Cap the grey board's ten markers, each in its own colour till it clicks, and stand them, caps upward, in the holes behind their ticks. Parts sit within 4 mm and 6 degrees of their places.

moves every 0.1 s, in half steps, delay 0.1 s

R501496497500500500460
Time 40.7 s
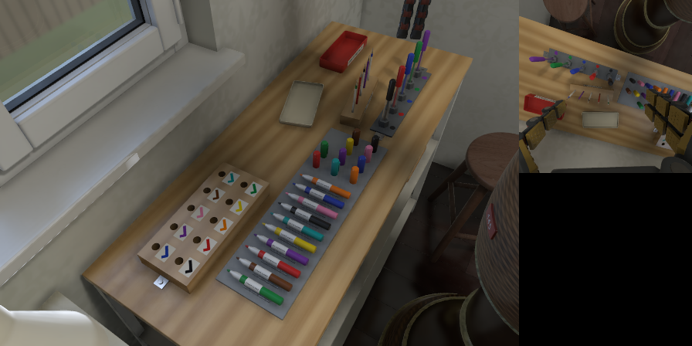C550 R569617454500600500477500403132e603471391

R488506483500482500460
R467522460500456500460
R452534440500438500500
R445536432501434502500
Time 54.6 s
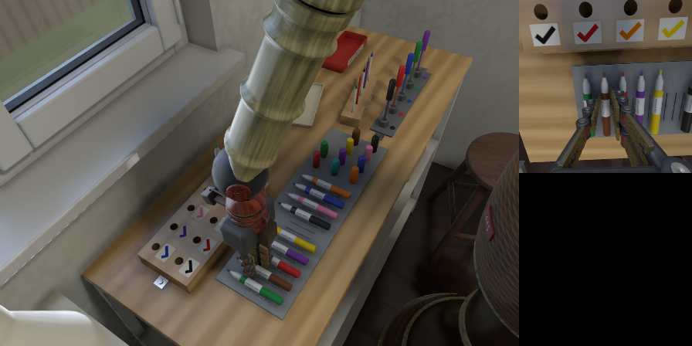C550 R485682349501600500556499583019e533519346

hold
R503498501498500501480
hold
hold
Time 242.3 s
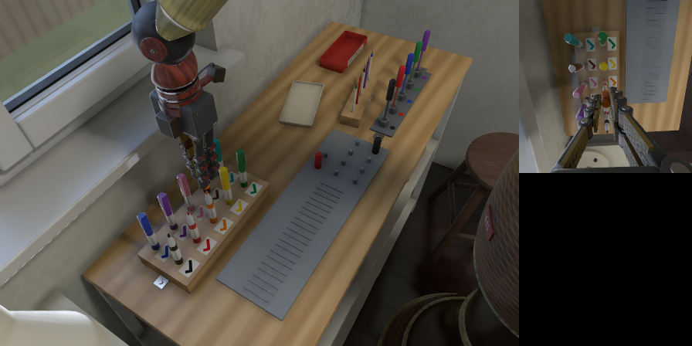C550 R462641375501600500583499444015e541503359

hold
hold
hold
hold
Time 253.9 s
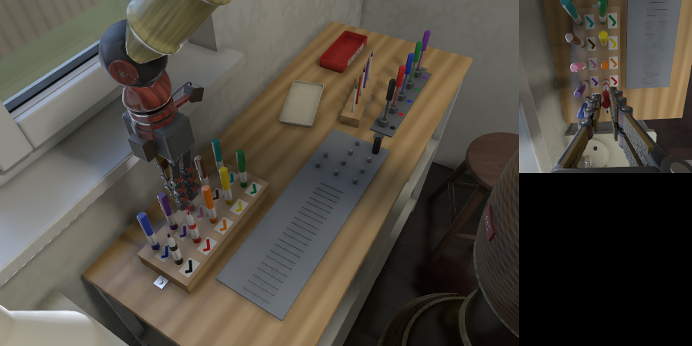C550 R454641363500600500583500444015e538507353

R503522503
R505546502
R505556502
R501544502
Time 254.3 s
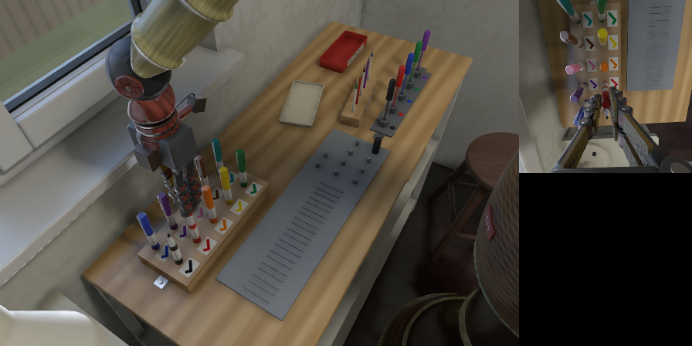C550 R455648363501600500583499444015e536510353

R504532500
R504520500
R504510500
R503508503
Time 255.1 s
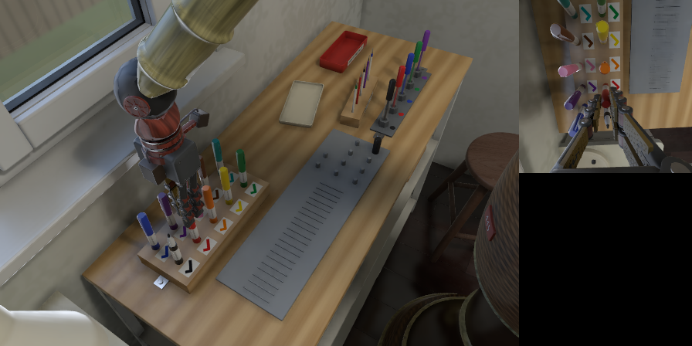C550 R454654363500600500583499444015e533516354

hold
hold
R503494503501500502513
hold
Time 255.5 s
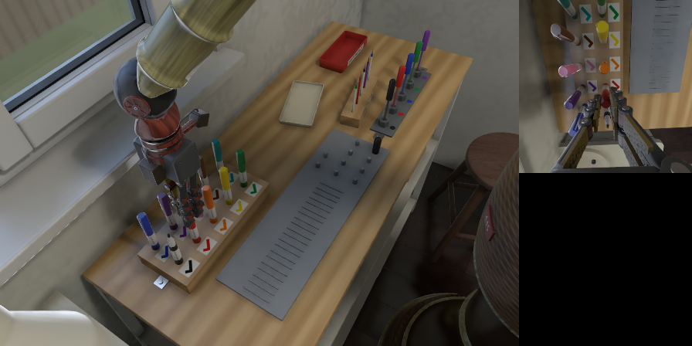C550 R454654363500600500583500444015e533515354

R503496501500500500500
hold
hold
R503496501
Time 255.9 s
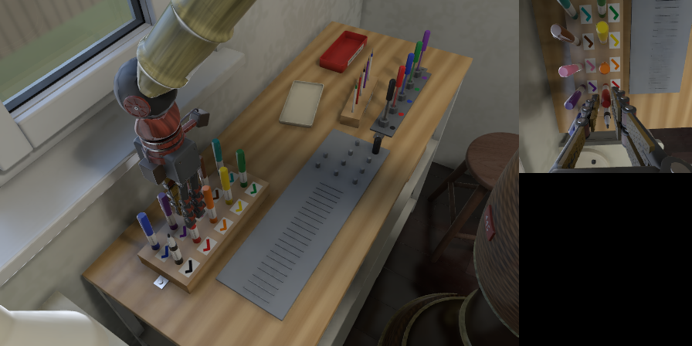C550 R454654363500600500583500444028e533515354

R503490501
R503466501
R506444504
R527442517
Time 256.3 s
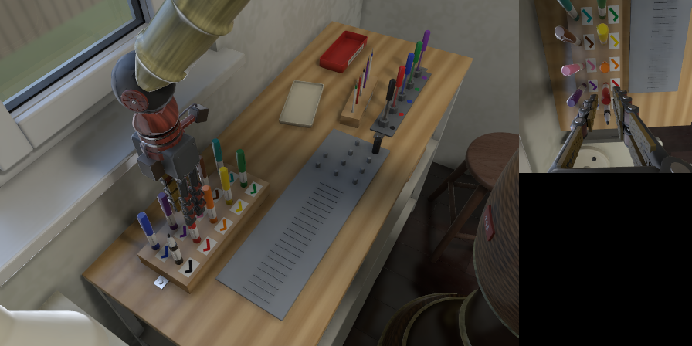C550 R455648364500600500583500444028e535510353

R550458531
R571474543
R582486549
R591496554
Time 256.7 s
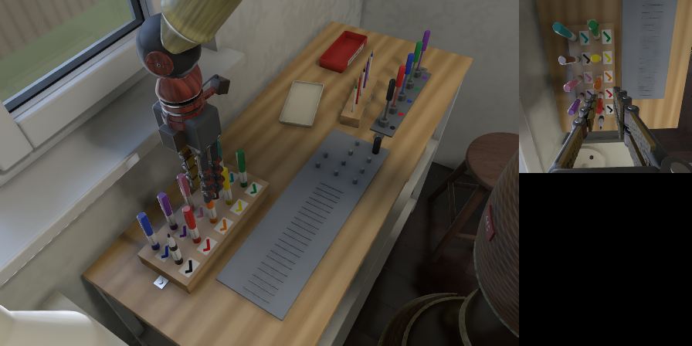C550 R469642372499600500583500444028e544500358

R592502556
R594508557
R594514557
R593516558
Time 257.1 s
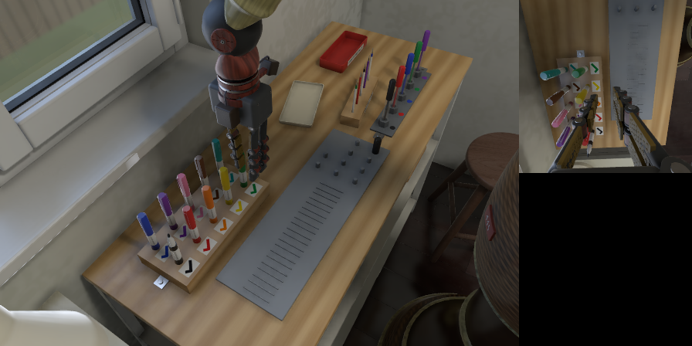C550 R488644384499600500583500444028e553493365

R592518556
R592520556
R592522556
R593524554
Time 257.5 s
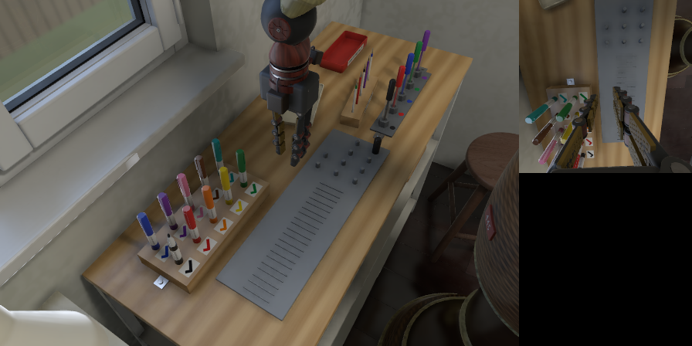C550 R506649396499600500583500444028e558491372

R591524554
R591526554
R589526555
R590530553
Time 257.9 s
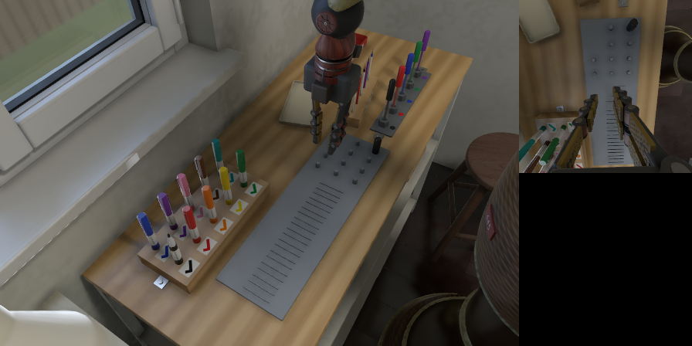C550 R528656409500600500583500444028e567492384

R590530553
R589532551
R587534550
R582536548
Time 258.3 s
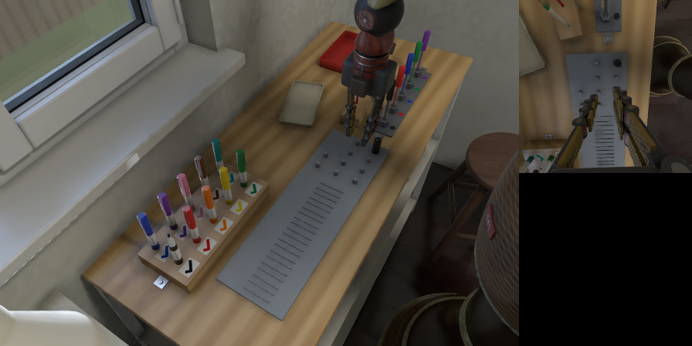C550 R545662420500600500583500444028e572495393

R570534542
R539520525
R513504505
R499496498
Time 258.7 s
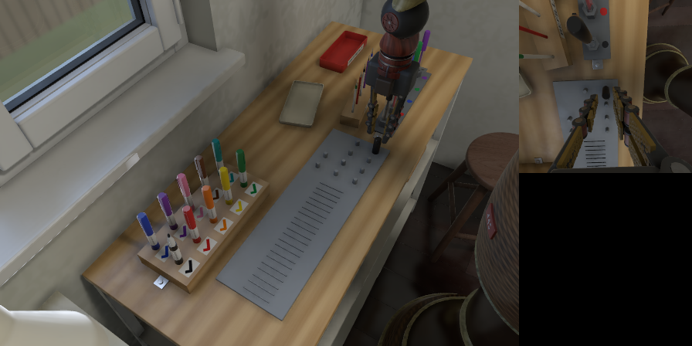C550 R557669427500600500583500444028e578500403

R498496496500500500500
hold
hold
R504512500
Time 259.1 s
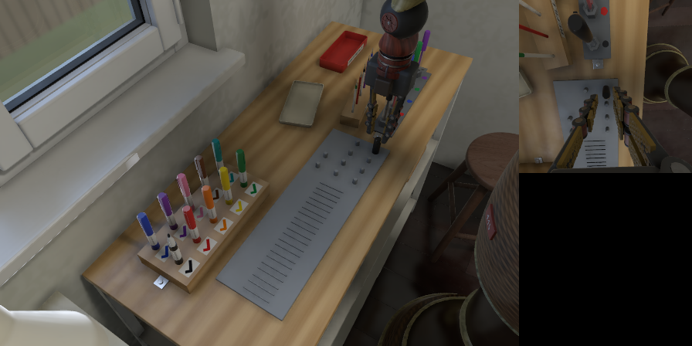C550 R557669427500600500583500444028e578500403

R504526498
R503534497
R501532497
R501522497
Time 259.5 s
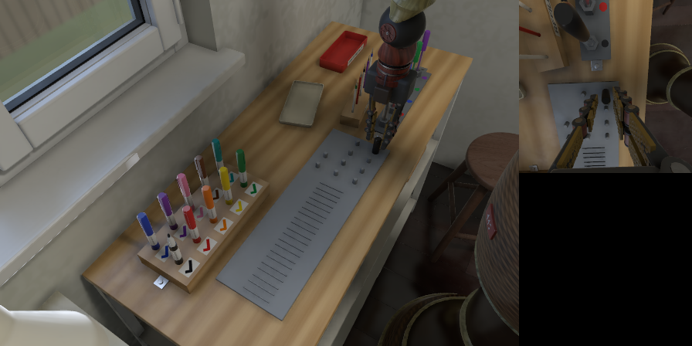C550 R557676427500600499583500444028e576506406

R503512497
hold
hold
R502496499500500500472
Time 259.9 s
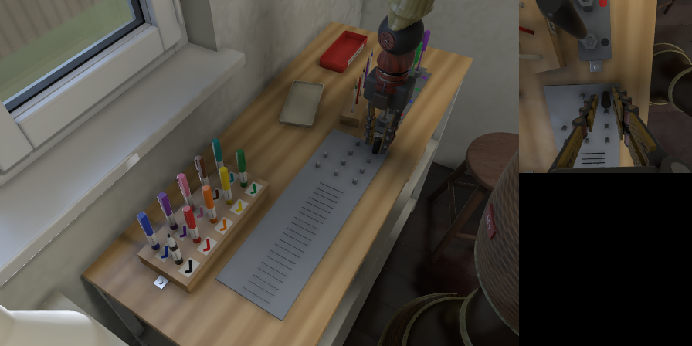C550 R557678427500600500583500444028e575507407

hold
hold
hold
hold
hold
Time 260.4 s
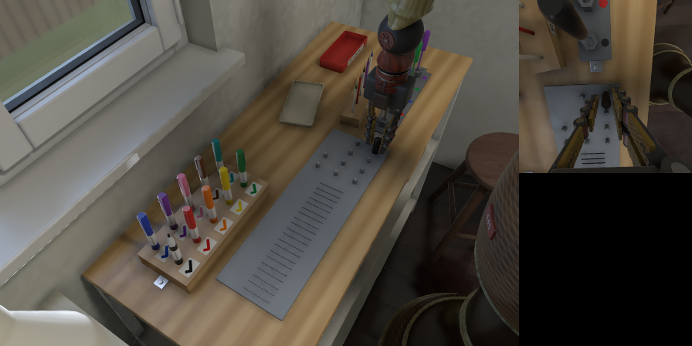C550 R557678427500600499583500444022e575508407

hold
hold
hold
hold
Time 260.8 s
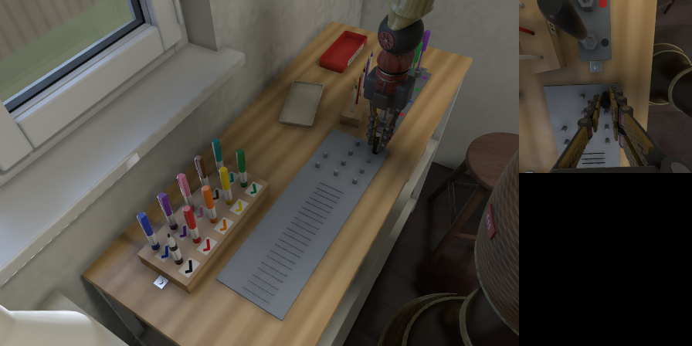C550 R557678427500600499583500444015e575508407

hold
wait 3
R500496496
R501496493
R502496495
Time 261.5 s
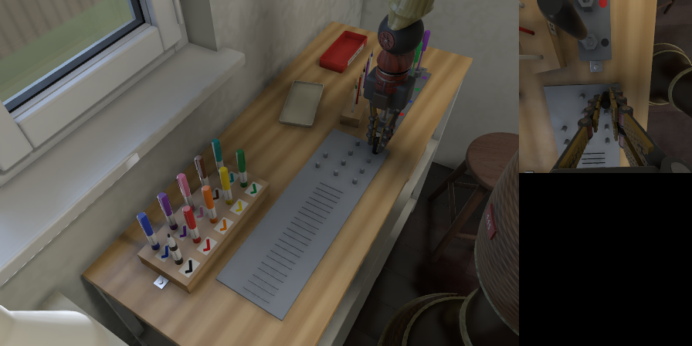C550 R557678427500600499583500444015e575507407

hold
R501496497500500500500
R501492497
R501468497
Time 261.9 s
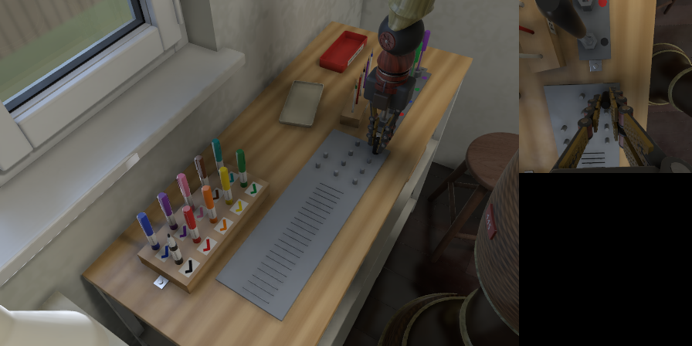C550 R557677427500600500583500444015e575507406

R498442496
R486432488
R471436478
R455442467
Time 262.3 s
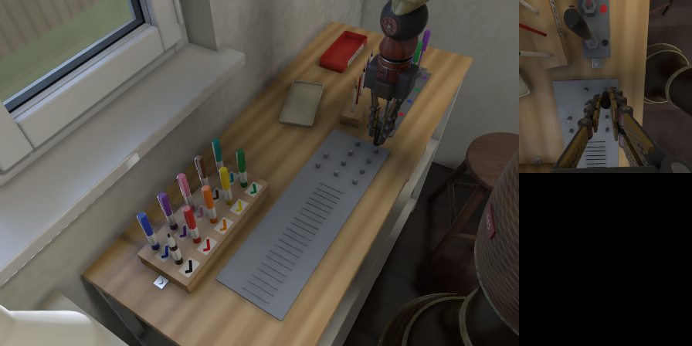C550 R555666425500600500583500444015e577496399

R442446457
R434452452
R426454449
R422458445
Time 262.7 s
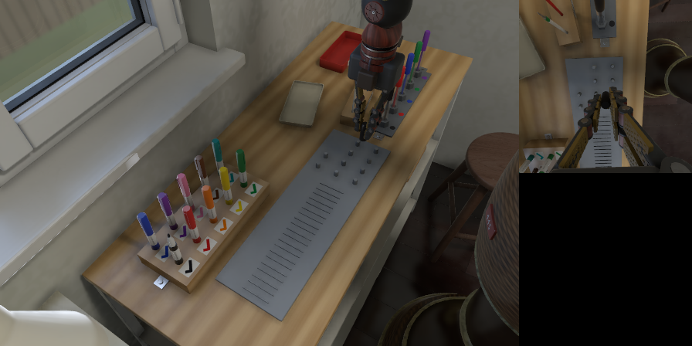C550 R542655416501600500583500444015e573489387

R418460442
R417466438
R415470439
R413472440
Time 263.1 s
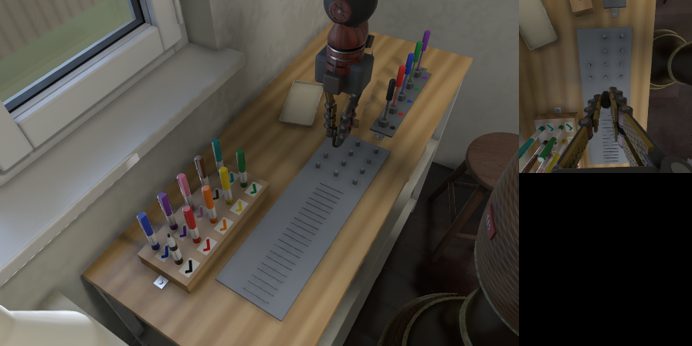C550 R526648405500600500583500444015e569487379

R415474439
R413476440
R413480440
R413482440
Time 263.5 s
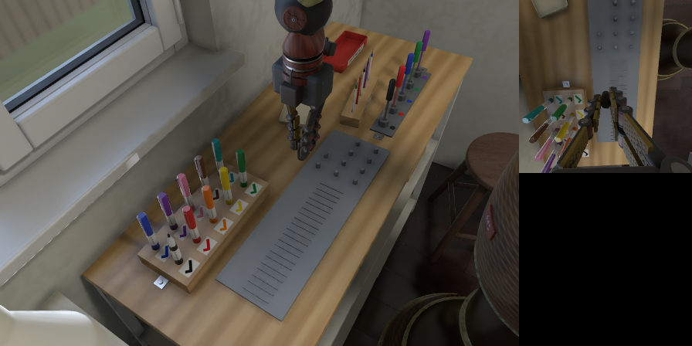C550 R507643391501600500583500444015e562487369

R413482440
R413484440
R414486441
R414488441
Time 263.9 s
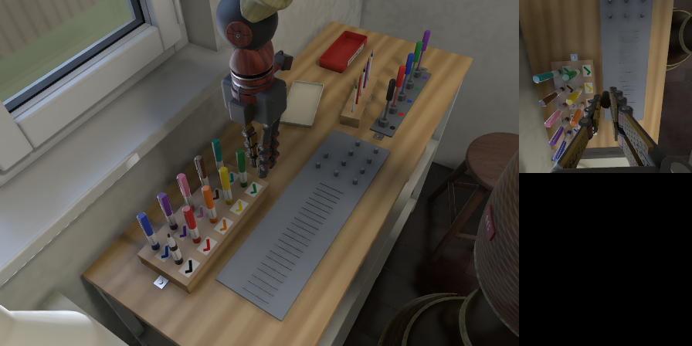C550 R487640378501600500583500444015e554491361

R412490442501500502500
R413494444
R415498445
R421500449
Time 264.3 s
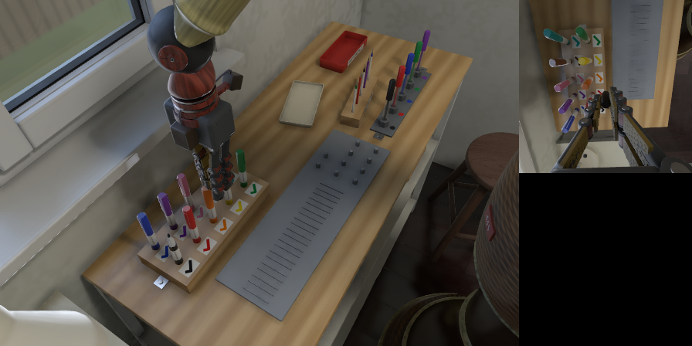C550 R465638363501600501583500444015e542500352

R427504453
R435508461
R447510468
R471506482
